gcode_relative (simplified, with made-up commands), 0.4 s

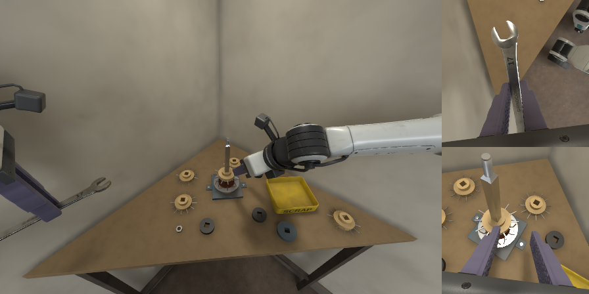R 499 -136 121, 56 22 -80, 35 -94 -1, 50. L 359 289 222, 0 0 -100, -80 -60 0, 17. Base. Camera 154 -12 506, 77 -11 -64, -14 -99 0

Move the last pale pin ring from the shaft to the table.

T1 G91 G1 X25.6 Y44.7 Z-13.5 A0.0 B-1.8 C9.3 S50.3
T2 G91 G1 X0.0 Y0.0 Z0.0 A0.0 B0.0 C0.0 S0.0
